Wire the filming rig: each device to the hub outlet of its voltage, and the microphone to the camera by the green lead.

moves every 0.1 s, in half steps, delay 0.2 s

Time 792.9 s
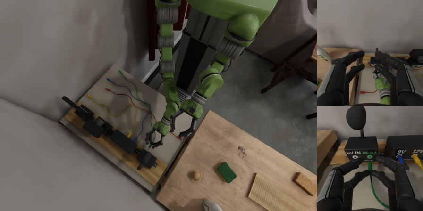C569 R499737278450549429418500558027t518479647i518522647m482509644r482491644e524718399 L527666283450550429418500557026t518521646i518479647m482479647r482521647e581699362

hold
R500498502498500500500
R498498500498502502500
R498498498
R498498496
R496498494498500500500
R493496492
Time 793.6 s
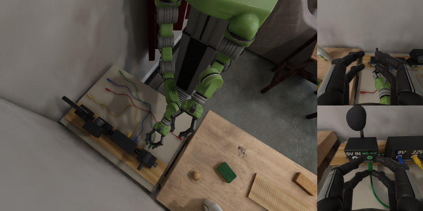C569 R499737278449548429419500558027t518479647i518522647m482509644r482491644e524718399 L527666283450550429418500557026t518521646i518479647m482479647r482521647e581699362

R493496492
R491498493
R491500493
R491498491
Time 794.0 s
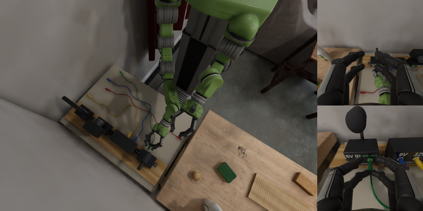C569 R498737276449548429419500558027t518479647i518522647m482509644r482491644e524717397 L527666283450550429418500557026t518521646i518479647m482479647r482521647e581699362

R489498489
R489498489
R487498487
R487496485
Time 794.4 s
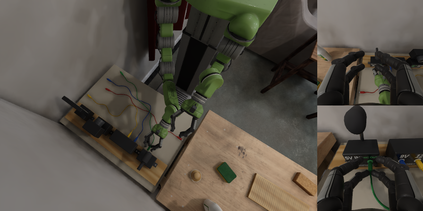C569 R497737274449548429419500558027t518479647i518522647m482509644r482491644e524716396 L527665283450550429418500557026t518521646i518479647m482479647r482521647e581699362

R487498487
R491498493
R494496496
R498496502
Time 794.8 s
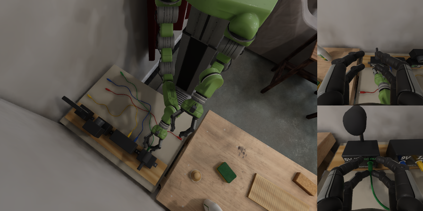C569 R496737273449548429419500558027t518479647i518522647m482509643r482491643e523715394 L527665283450550429418500557026t518521646i518479647m482479647r482521647e581699362

R500496506
R503496508
R503496508
hold
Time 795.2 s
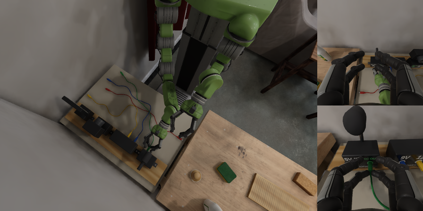C569 R496737274449548429419500558027t518479647i518522647m482509644r482491643e523715395 L527666283450550429418500557026t518521646i518479647m482479647r482521647e581699362

R502498506m500485492
Rr500516491
Rm500509502r500491502
Rm500516503r500484503
Rm500518503r500482504
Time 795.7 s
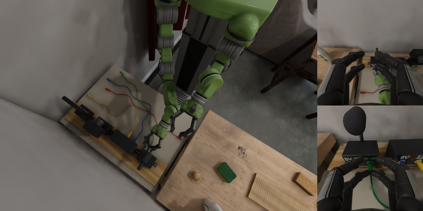C569 R496737274449547428419500558027t518479647i518522647m482509644r482491644e523716396 L527666283450550429418500557026t518521646i518479647m482479647r482521647e581699362

Rm500510502r500490502
Rm500501500r500499500
R500498502m500497500r500503500
R500496504r500503500
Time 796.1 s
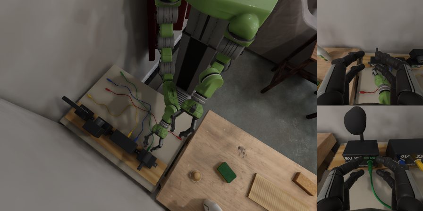C569 R497737274449547429419500558027t518479647i518522647m482524647r482476647e524716396 L527665283450550429418500557026t518521646i518479647m482479647r482521647e581699362

R505494510
R509492513500498500500
R515490517502492500500
R523488518502486498500
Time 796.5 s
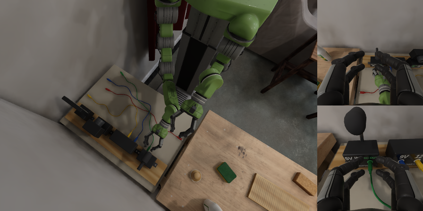C569 R497736275449547429419500558027t518479647i518522647m482522647r482478647e524716396 L527666283450550429418500557026t518521646i518479647m482479647r482521647e581699362

R531490520502474498500
R540494521504462498500
R543496519504452498500
R547498517504446498500
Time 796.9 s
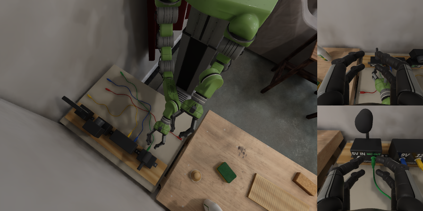C569 R502735278458549424413500549027t518479647i518522647m482521647r482479647e523719402 L527666283450550429418500557026t518521646i518479647m482479647r482521647e581699362

R549500517502442500500
R549500515500440500500
R549500515498440498500
R551502515498440498500
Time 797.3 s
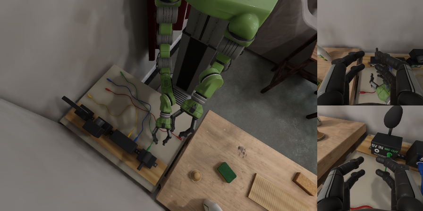C569 R514735282489552415401499512027t518479647i518522647m482521647r482479647e520722410 L527666283450550429418500557026t518521646i518479647m482479647r482521647e581699362

R551502515498440498500
R549500515498438498500
R549500515498438498500
R549502515498442498500
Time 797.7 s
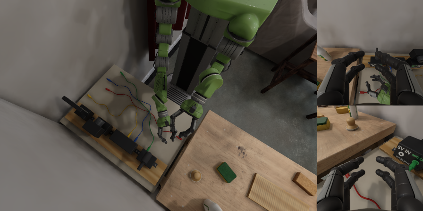C569 R526735285527551418405500469027t518479647i518522647m482521647r482479647e516722411 L527666283450550429418500557026t518521646i518479647m482479647r482521647e581699362

R545506513498446496500
R539508511500454496500
R529512508500466498500
R520516507500476500500
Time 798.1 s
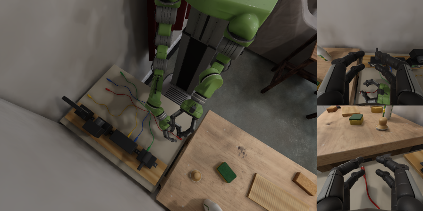C569 R537736288559549436427499432027t518479647i518522647m482521647r482479647e513719403 L527666283450550429418500557026t518521646i518479647m482479647r482521647e581699362

R513516507500486500500
R508514505
hold
R500502502
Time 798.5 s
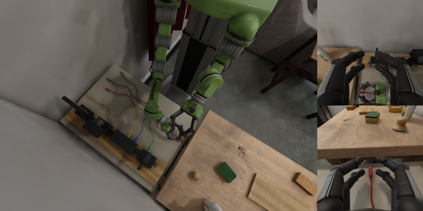C569 R543739289570548448441500419027t518479647i518522647m482521647r482479647e512716398 L527666283450550429418500557026t518521646i518479647m482479647r482521647e581699362

hold
hold
hold
R500502502t500502500i500498500m500499500r500501500
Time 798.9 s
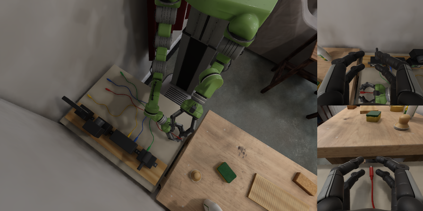C569 R543741289571548448441500419027t518479647i518522647m482521647r482479647e512716398 L527666283450550429418500557026t518521646i518479647m482479647r482521647e581699362

R498504502500498500500t500509497i500486495m500486495r500514495
R494510502t500502500i500498500m500497500r500503500
R492516503t500507498i500490497m500490497r500511497
R494518502500498500500t500517493i500478489m500478489r500523489
R496516502t500502500i500497500m500497500r500503500
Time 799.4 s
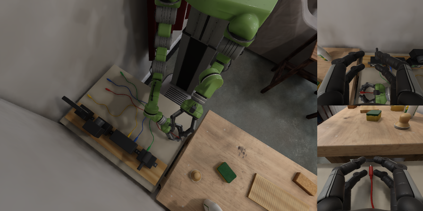C569 R542742289571548449442500419014t518484645i518514644m482514644r482486645e511716398 L527666283450550429418500557026t518521646i518479647m482479647r482521647e581699362

R498512502t500493503i500509504m500509504r500490504
R500512502t500491504m500512505r500487505
Rm500511504r500489503
hold
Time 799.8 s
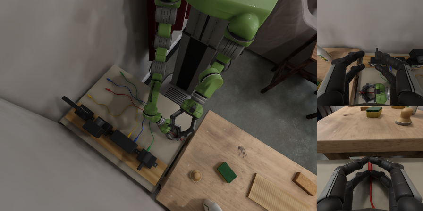C569 R542746290572548450443500418005t518488645i518509644m482510644r482491644e511716397 L527665283450550429418500557026t518521646i518479647m482479647r482521647e581699362

Rm500505501
Rr500497501
Rt500503500i500498500m500498500r500501500
Rt500505500i500495500m500495500r500505500
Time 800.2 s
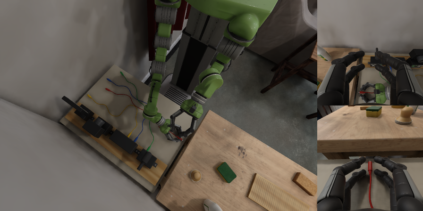C569 R542746289572548450443500418018t518483647i518517646m482518647r482481647e511716397 L527666283450550429418500557026t518521646i518479647m482479647r482521647e581699362

R502500502t500505500
R504500502m500494500r500506500
Rt500504499i500496499m500494498r500505498
Rt500509496i500488495m500486494r500512495
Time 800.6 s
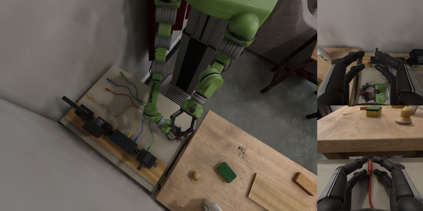C569 R542746289572548450442500418009t518488647i518513646m482515647r482485647e511716397 L527666283450550429418500557026t518521646i518479647m482479647r482521647e581699362

Rt500499500i500500501m500498499r500501500
Rt500497501i500503501
Ri500505502m500502502
Rr500499501
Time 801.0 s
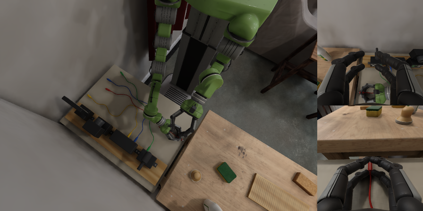C569 R542746289572548450442500418001t518491645i518508645m482510645r482489646e511716397 L527666283450550429418500557026t518521646i518479647m482479647r482521647e581699362

Rr500499501
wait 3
Rm500501500
hold
Rt500490500i500510500m500488493r500512493
Rm500484492r500516492
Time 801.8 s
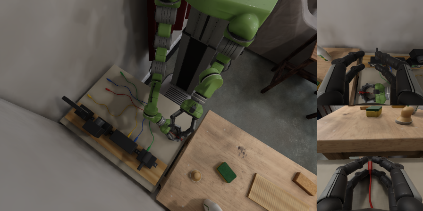C569 R542746289572548450442500418007t518489646i518511646m482511647r482489647e511716397 L527666283450550429418500557026t518521646i518479647m482479647r482521647e581699362

Rm500486493
Rm500488495r500513495
hold
hold
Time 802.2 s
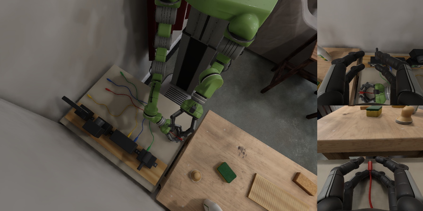C569 R542746289572548450443500418025t518479646i518521646m482509645r482491645e511716397 L527666283450550429418500557026t518521646i518479647m482479647r482521647e581699362

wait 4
Rm500487493r500512493
Rm500484491r500516491
Rr500516492
hold
hold
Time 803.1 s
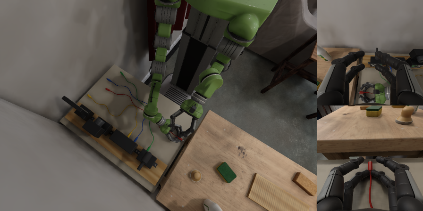C569 R542746289572548450442500418026t518479646i518521646m482509645r482491645e511716397 L527666283450550429418500557026t518521646i518479647m482479647r482521647e581699362

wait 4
R500496502
R500494502
R500490502500502500500
R498488500500504500500
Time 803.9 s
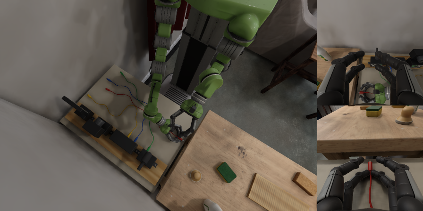C569 R542746289572548450442500418026t518479646i518521646m482509644r482491645e511716397 L527666283450550429418500557026t518521646i518479647m482479647r482521647e581699362

R494482498500512498500
R488480497500520500500
R480480493500532500500
R473480490500542500500
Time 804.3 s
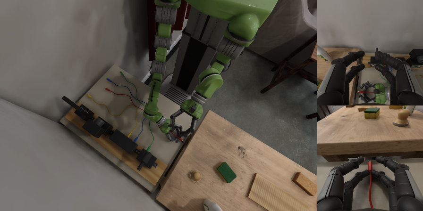C569 R541743289570548447439501421027t518479646i518521646m482509644r482491645e511717398 L527666283450550429418500557026t518521646i518479647m482479647r482521647e581699362

R469484488498550500500
R467488486498554500500
R467490484500558500500
R465492482500558502500
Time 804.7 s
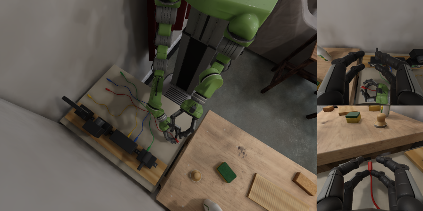C569 R535740286551549429418501442027t518479646i518521646m482509644r482491645e514721406 L527666283450550429418500557026t518521646i518479647m482479647r482521647e581699362

R465494484498558502500e523508512
R467494484498560500500e524504502
R467496482498560500500e525496488
R467494482500560502500e526488476
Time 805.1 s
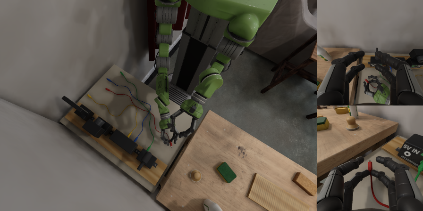C569 R527738281517549414402500481027t518479646i518521646m482509644r482491645e519722411 L527666283450550429418500557026t518521646i518479647m482479647r482521647e581699362

R467496482500558502500e528486462 Le500500500
R467494482500556502500
R467494482500552502500
R471494482500544502500
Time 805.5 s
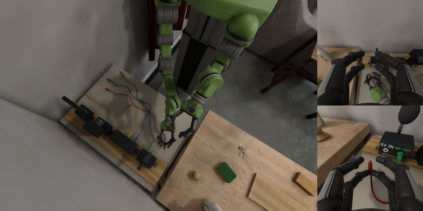C569 R518738277479549415403501524027t518479646i518521646m482509644r482491645e524721406 L527666283450550429418500557026t518521646i518479647m482479647r482521647e581699362

R475496486500532502500
R479498487500522500500
R485498491500512500500
R490496495
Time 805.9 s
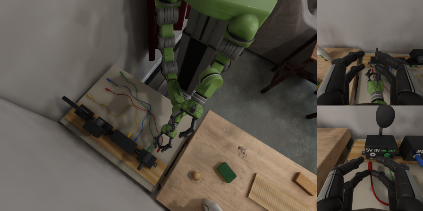C569 R511737273454548426415500553027t518479646i518521646m482509644r482491645e528715396 L527666283451550429418500557026t518521646i518479647m482479647r482521647e581699362

R494498498500502500500
hold
hold
hold
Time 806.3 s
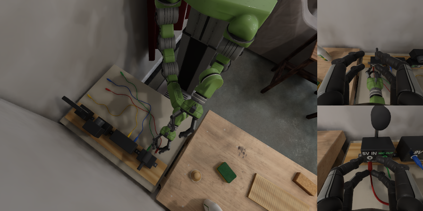C569 R508737271449548428418500558027t518479646i518521646m482509644r482491645e529713392 L527666283450550429418500557026t518521646i518479647m482479647r482521647e581699362

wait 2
R498498500
R498498498
R498498498
R496498498
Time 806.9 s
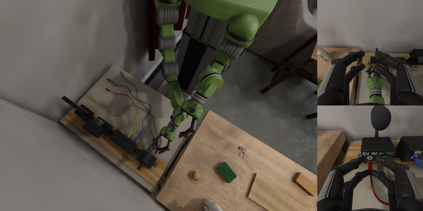C569 R508737271449548429418500558027t518479646i518521646m482509644r482491645e529712392 L527666283450550429418500557026t518521646i518479647m482479647r482521647e581699362

R494498494
R493498492
R493498492
R491498493
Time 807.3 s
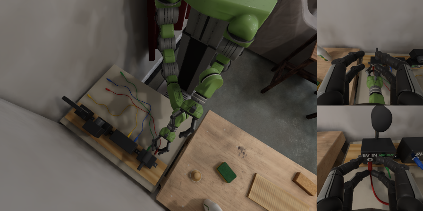C569 R507737269449548429418500558027t518479646i518521646m482509644r482491645e528711391 L527666283450550429418500557026t518521646i518479647m482479647r482521647e581699362

R489496491
R489498487
R487498485
R485498485
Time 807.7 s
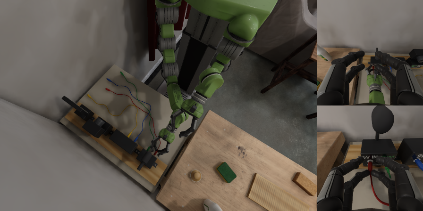C569 R507737268449549429418500558027t518479646i518521646m482509644r482491644e528710389 L527665283450550429418500557026t518521646i518479647m482479647r482521647e581699362

R485498485
R489498491
R494496496
R498496502
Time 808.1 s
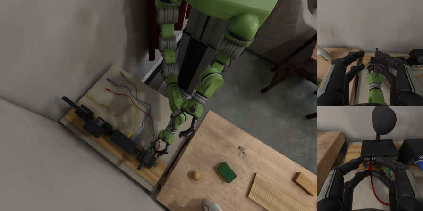C569 R506737266450549429418500558027t518479646i518521646m482510644r482492644e528709387 L527665283450550429418500557026t518521646i518479647m482479647r482521647e581699362

R500496506
R503496508
hold
hold
